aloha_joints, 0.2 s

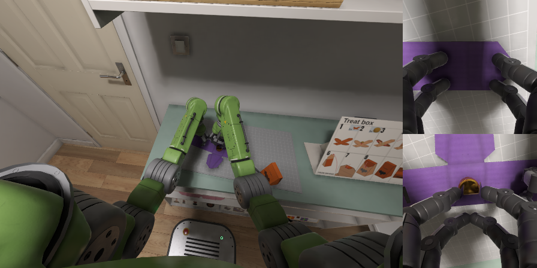R joints -21 12 40 62 115 154 64, 532 -26 870, 0 0 -100, 31 95 0, 20, tips 18 -16 146, 18 20 146, -18 6 147, -18 -6 147. L joints -11 7 51 45 46 -129 -50, 563 100 821, 1 0 -100, 31 95 0, 51, tips 18 33 147, 18 -34 147, -18 -33 147, -18 33 147. Torso joints 677. Base. Camera 105 11 1515, 58 9 -81, 15 -99 0
[-0.200, 0.127, 0.889, 0.785, 0.805, -2.245, -0.878, 0.40, 0.018, 0.033, 0.147, 0.018, -0.034, 0.147, -0.018, -0.033, 0.147, -0.018, 0.033, 0.147, -0.365, 0.212, 0.706, 1.090, 1.999, 2.690, 1.113, 0.16, 0.018, -0.016, 0.146, 0.018, 0.020, 0.146, -0.018, 0.006, 0.147, -0.018, -0.006, 0.147, 0.677, 0.000, 0.000, 0.000]

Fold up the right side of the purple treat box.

[-0.201, 0.127, 0.880, 0.784, 0.800, -2.237, -0.882, 0.42, 0.018, 0.033, 0.147, 0.018, -0.037, 0.148, -0.018, -0.033, 0.147, -0.018, 0.034, 0.147, -0.368, 0.207, 0.702, 1.095, 2.002, 2.687, 1.118, 0.03, 0.018, -0.013, 0.145, 0.018, 0.016, 0.145, -0.018, 0.000, 0.144, -0.018, 0.000, 0.144, 0.677, 0.000, 0.000, 0.000]
